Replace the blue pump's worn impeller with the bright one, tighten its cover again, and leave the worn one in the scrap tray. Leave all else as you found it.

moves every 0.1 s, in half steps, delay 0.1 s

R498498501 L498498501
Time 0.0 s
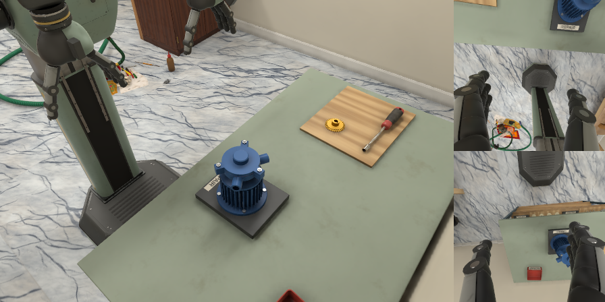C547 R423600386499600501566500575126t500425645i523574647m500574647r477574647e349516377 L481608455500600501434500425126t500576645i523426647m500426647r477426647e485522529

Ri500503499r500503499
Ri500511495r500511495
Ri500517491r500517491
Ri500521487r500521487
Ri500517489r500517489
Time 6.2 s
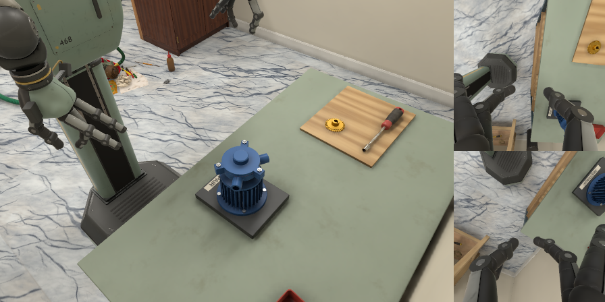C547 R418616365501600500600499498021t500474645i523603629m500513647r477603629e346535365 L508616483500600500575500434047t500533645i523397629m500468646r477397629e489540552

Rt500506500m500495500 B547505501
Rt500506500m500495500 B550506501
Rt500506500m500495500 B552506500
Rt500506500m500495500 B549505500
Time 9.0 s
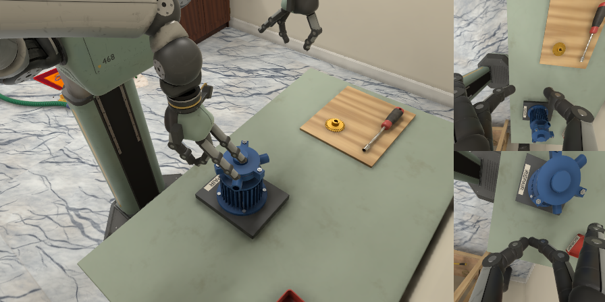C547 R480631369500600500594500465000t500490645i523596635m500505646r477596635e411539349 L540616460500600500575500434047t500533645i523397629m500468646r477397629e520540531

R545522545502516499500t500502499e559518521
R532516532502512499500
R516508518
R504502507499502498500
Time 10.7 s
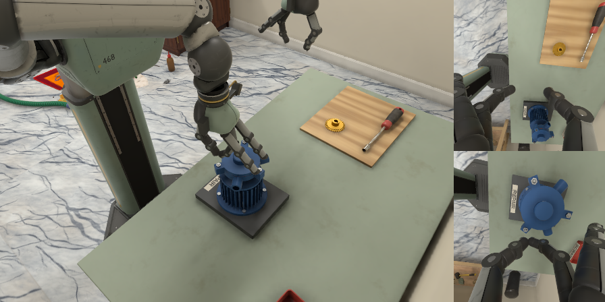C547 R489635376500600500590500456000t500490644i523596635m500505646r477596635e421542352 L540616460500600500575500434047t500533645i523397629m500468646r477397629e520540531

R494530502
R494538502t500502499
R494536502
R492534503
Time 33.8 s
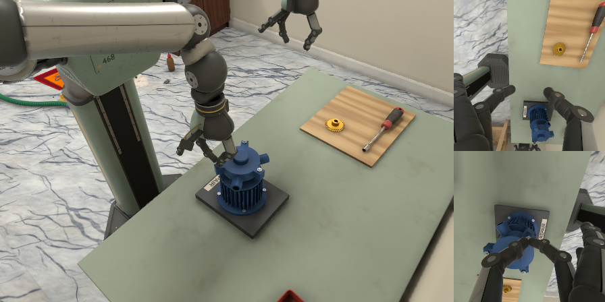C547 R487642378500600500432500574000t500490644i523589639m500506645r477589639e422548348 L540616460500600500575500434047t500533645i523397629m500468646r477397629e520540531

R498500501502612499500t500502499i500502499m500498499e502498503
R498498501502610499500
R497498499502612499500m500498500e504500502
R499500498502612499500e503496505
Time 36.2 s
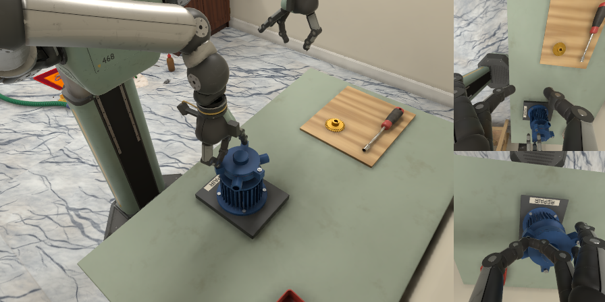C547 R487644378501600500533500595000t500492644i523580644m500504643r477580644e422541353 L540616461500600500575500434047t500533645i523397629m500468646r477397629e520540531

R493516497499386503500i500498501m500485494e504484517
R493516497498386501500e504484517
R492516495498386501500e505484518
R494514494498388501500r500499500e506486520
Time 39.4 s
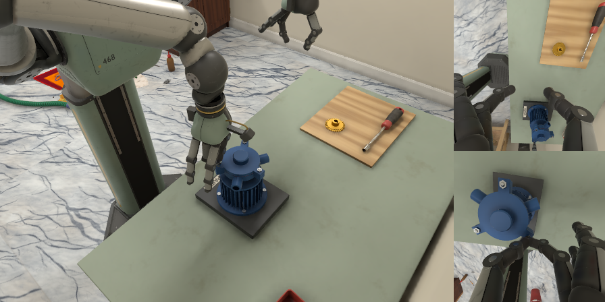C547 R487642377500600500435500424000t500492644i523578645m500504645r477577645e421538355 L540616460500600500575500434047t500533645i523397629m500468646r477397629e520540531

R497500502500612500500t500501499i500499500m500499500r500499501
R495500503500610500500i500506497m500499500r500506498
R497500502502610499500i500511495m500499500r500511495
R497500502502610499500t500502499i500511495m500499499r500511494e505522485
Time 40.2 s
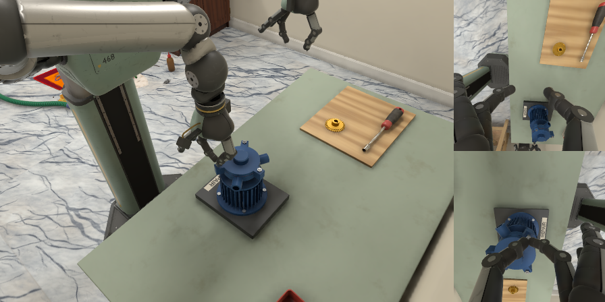C547 R487642378500600500439500579000t500490644i523590639m500506645r477590639e422548348 L540616461500600500575500434047t500533645i523397629m500468646r477397629e520540531

R497500499500610500500i500501499r500501499e505500504
R498500501500610500500i500501499e506498506
R498498501502610499500e503498505
R498500501502612499500t500503499i500501499m500498500e502498503
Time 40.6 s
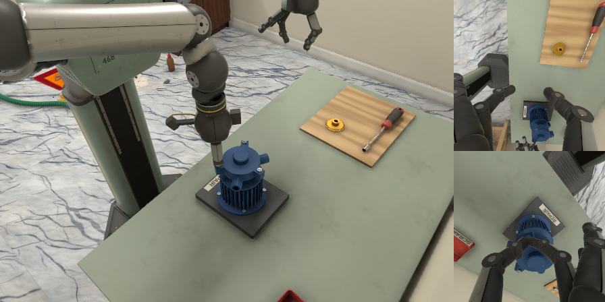C547 R487642378500600500517500599000t500490644i523591638m500506645r477591638e422548349 L540616461500600500575500434047t500533645i523397629m500468646r477397629e520540531

R499500498502610499500
R499498498502612499500e504502502
R499500498502612499500m500497499e504500502
R497498499500610500500e504504500
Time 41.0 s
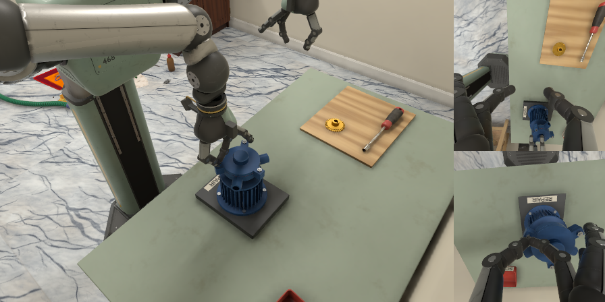C547 R487642377500600500579500561000t500491644i523591638m500506646r477591638e422548349 L540616460500600500575500434047t500533645i523397629m500468646r477397629e520540531

R496498498502610499500e503500501
R496500498502610499500t500503499m500497499
R496500498502610499500e503516493
R497502499502604499500
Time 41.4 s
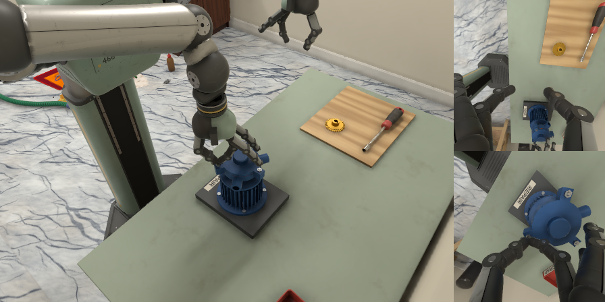C547 R487642377500600500599500484000t500491645i523591638m500505646r477591638e422549348 L540616461500600500575500434047t500533645i523397629m500468646r477397629e520540531

R497510499500566500500
R497520499500518500500
R497516502500456500500
R497516502500410500500t500507497m500491496e504490509
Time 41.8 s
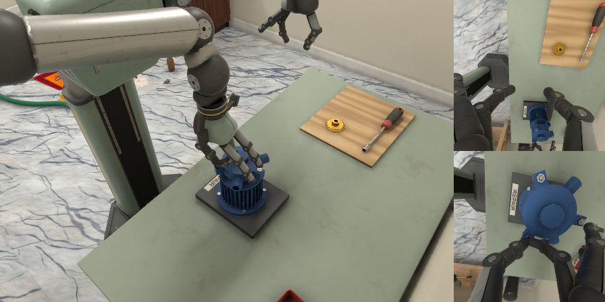C547 R487644377501600500597499477000t500491644i523591638m500506645r477591638e423551347 L540616461500600500575500434047t500533645i523397629m500468646r477397629e520540531

R497516502498390501500t500511495i500497502m500484492r500496502e504482514
R495514503498386501500t500512495i500494504m500483492r500494504e504484514
R494514502499386503500i500493504r500493504e506492510
R494514502499386503500i500493504r500493504e504496507
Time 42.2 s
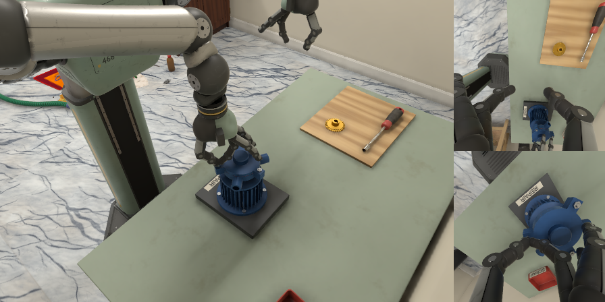C547 R488644378500600500583500556000t500493643i523585641m500505645r477585642e423547350 L540616461500600500575500434047t500533645i523397629m500468646r477397629e520540531

R493514500498386501500t500510496i500494503r500494503e504494507
R493514500500386500500i500494503r500495503e502488511
R493514500499386503500r500496502e501484513
R493514500499386503500e504486514
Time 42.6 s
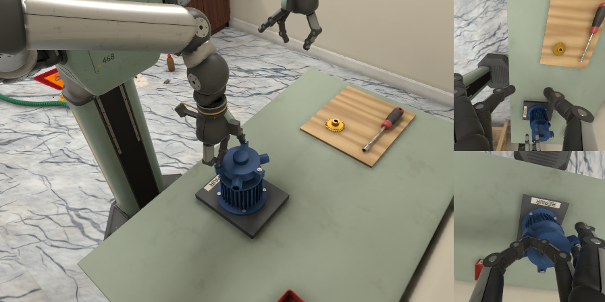C547 R487644378501600500525500597000t500493643i523580644m500505645r477580644e422543352 L540616461500600500575500434047t500533645i523397629m500468646r477397629e520540531

R492514498498386501500i500498501e503484515
R492514498498386501500r500499500e501482516
R492514495498386501500e504484517
R492514495499388503500e505484518
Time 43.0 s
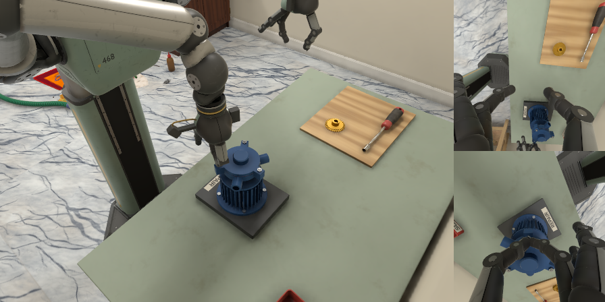C547 R487644378501600500444501583000t500493643i523578645m500505645r477578645e422538356 L540616461500600500575500434047t500533645i523397629m500468646r477397629e520540531

R494514494499388503500e506484520
R494514494498386501500e506488517
R494514494498386501500e505502504
R496514493498386501500e506506501
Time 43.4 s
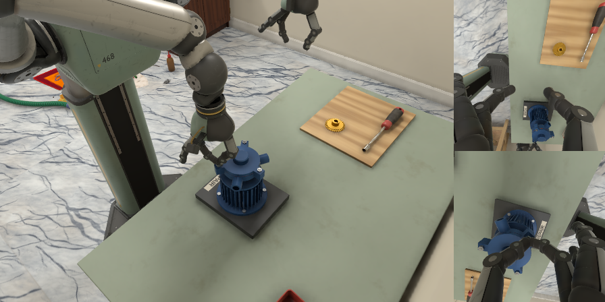C547 R487644378501600500401501515000t500493643i523578645m500505645r477578645e421534359 L540616461500600500575500434047t500533645i523397629m500468646r477397629e520540531

R496514493498386501500e508508497
R497514495498386501500e507504500
R497514495498386501500e509508499
R500514496498386501500e509508499
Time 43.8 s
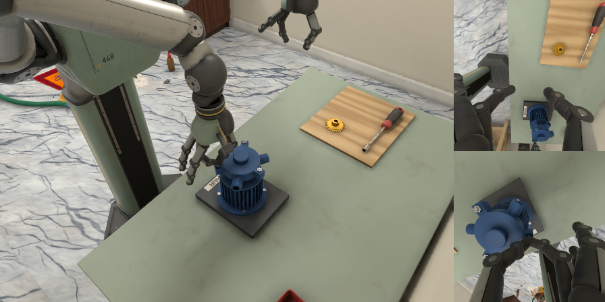C547 R486644377501600500423501436000t500493643i523578645m500505645r477578645e421534359 L540616461500600500575500434047t500533645i523397629m500468646r477397629e520540531

R500514496498388501500e508512495
R498512497498386501500e509510499
R499512498498388501500e509508499
R499514498498386501500e510506501
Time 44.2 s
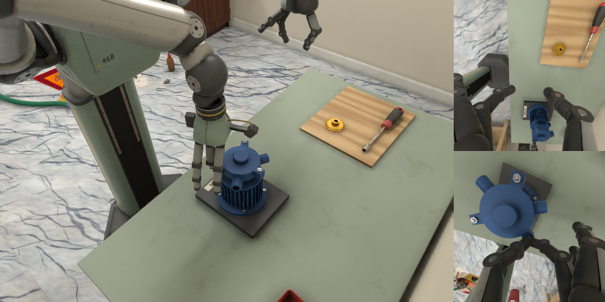C547 R487644377500600500494500400000t500493643i523578645m500505645r477578645e421535359 L540616461500600500575500434047t500533645i523397629m500468646r477397629e520540531

R499512498498386501500
R499512498498394501500
R497512499498434501500
R497512499500474500500
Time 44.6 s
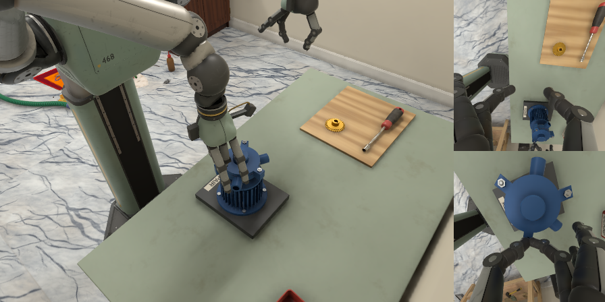C547 R487644377500600500559500419000t500493643i523578645m500505645r477578645e422532362 L540616461500600500575500434047t500533645i523397629m500468646r477397629e520540531

hold
hold
R496502500
R496492500500502500500t500505497i500506497m500489495r500506497
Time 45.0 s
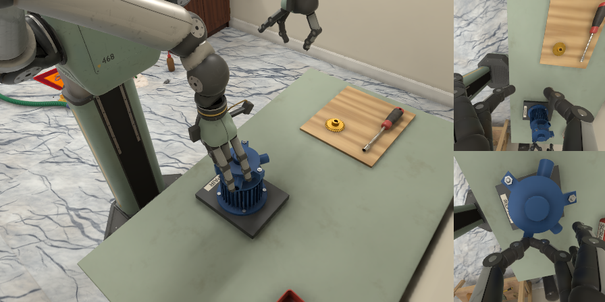C547 R487643377500600500561500421000t500493644i523578645m500505645r477578645e422532362 L540616460500600500575500434047t500533645i523397629m500468646r477397629e520540531

R496490500500512500500t500497500i500516491m500501499r500514492
R496492500500520500500t500491501i500519489m500509501r500521487
R496500500500516500500i500516489m500510502r500515491
R496508500i500511491r500510493
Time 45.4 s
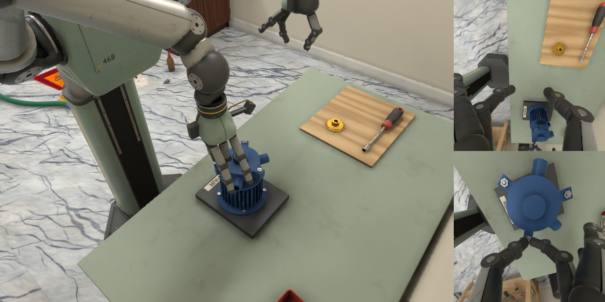C547 R487643377500600500552500415007t500487644i523597634m500511646r477596634e421532362 L540616460500600500575500434047t500533645i523397629m500468646r477397629e520540531

R497512499i500505496r500506495
R497512499
R497510499
R496508500i500504496r500504496
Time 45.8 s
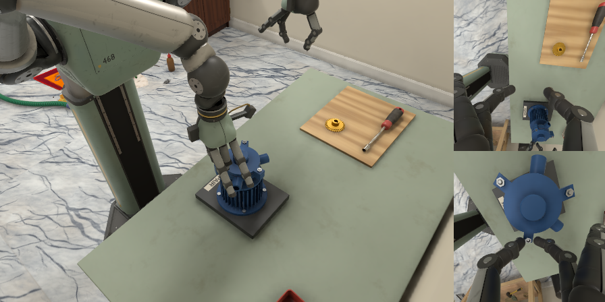C547 R487645377500600500552500415013t500484645i523600632m500515647r477599632e422534361 L540616460500600500575500434047t500533645i523397629m500468646r477397629e520540531

Ri500503497
Ri500503497
Rt500499500i500503498
hold
Rm500498500r500503497
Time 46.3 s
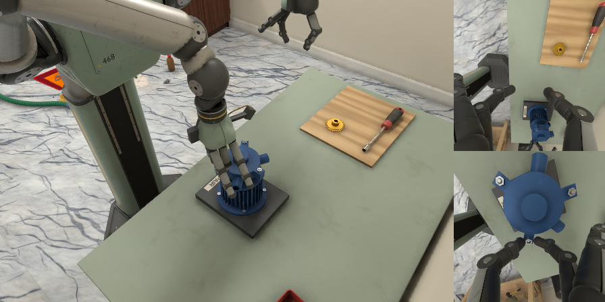C547 R487646377500600500552500415013t500484645i523601631m500515647r477599632e422534361 L540616460500600500575500434047t500533645i523397629m500468646r477397629e520540531

Rm500495500
hold
Rm500494500r500504496
Rt500502500m500497499
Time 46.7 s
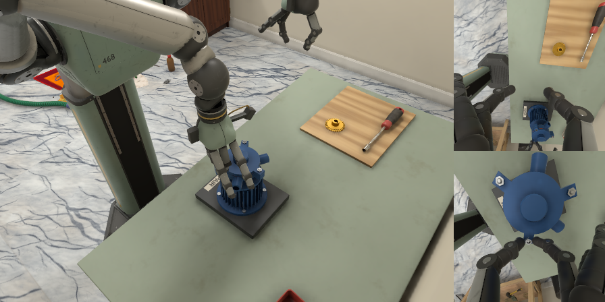C547 R487646377500600500552500415010t500483645i523602629m500511647r477598633e422534361 L540616460500600500575500434047t500533645i523397629m500468646r477397629e520540531

Rt500505498i500497503m500492496r500503498
Ri500494505m500492496r500500499
Rt500506498m500492496r500498501
Ri500494505m500491497r500495504
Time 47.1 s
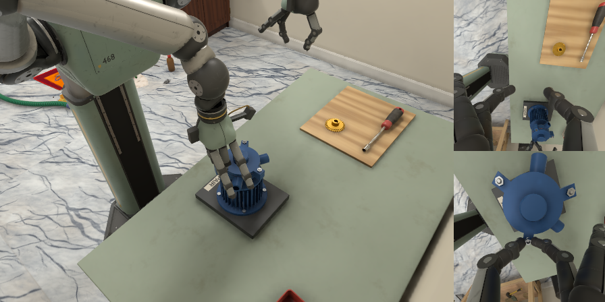C547 R487646377500600500552500415006t500485644i523597634m500509646r477597633e422534361 L540616460500600500575500434047t500533645i523397629m500468646r477397629e520540531

Rt500506498i500494505m500490496r500494505
Rt500506498i500493505m500489495r500493505
R498500501t500507498i500495504m500488495r500493505
R498494501i500497502r500493504
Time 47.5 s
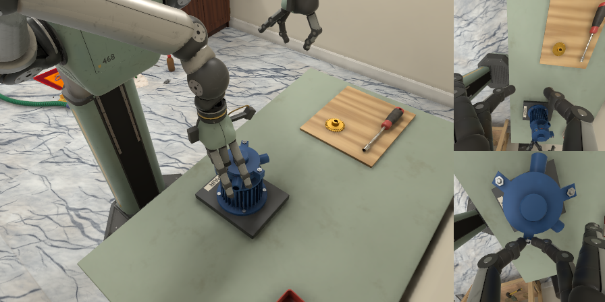C547 R487646377500600500552500415006t500486644i523591639m500509646r477591638e422534361 L540616460500600500575500434047t500533645i523397629m500468646r477397629e520540531

R498486501i500496502r500493504
R497482499
R497482499i500496502r500494503
R496482500i500495503r500494503
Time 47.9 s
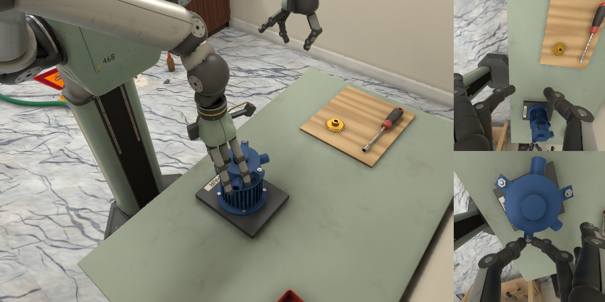C547 R487642377500600500552500415005t500486644i523586641m500509646r477583643e421532362 L540616461500600500575500434047t500533645i523397629m500468646r477397629e520540531

R497486499i500494503
R496492498r500496502
hold
R497498499i500497501
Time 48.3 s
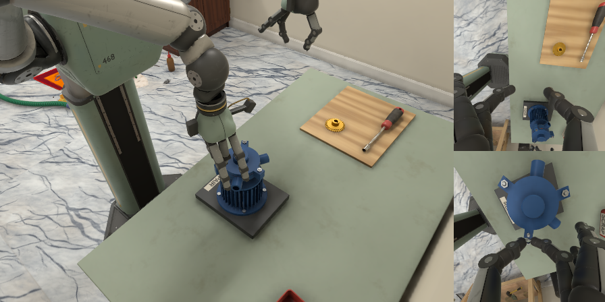C547 R487641377500600500552500415005t500486644i523580644m500509646r477578645e420532362 L540616460500600500575500434047t500533645i523397629m500468646r477397629e520540531

hold
R497496499500502500500
R492488495500512500500
R488480489499528498500
R482484476499552498500
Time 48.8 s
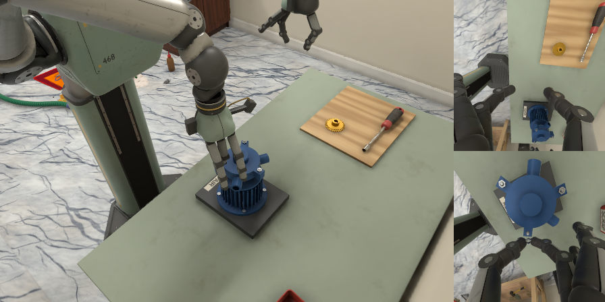C547 R486639376500600500543500410005t500486644i523578645m500509646r477578645e419531361 L540616461500600500575500434047t500533645i523397629m500468646r477397629e520540531

R476492466502576499500
R470498460502590499500e473516465
R468500458500594500500e472514468
R469500458500596500500e474518467
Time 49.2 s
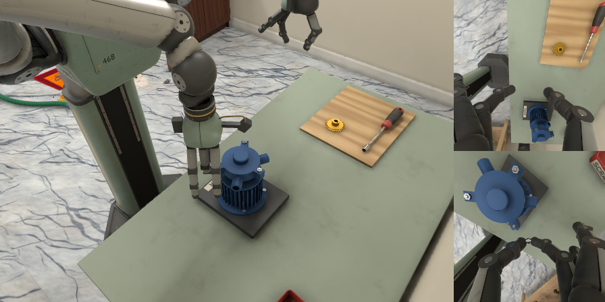C547 R480638367500600500472500404005t500486644i523578645m500509646r477578645e412534354 L540616460500600500575500434047t500533645i523397629m500468646r477397629e520540531

R468500458502598499500e473520465
R468500458500596500500e472520468
R470498457500596500500e472520471
R470500460500596500500e471520473
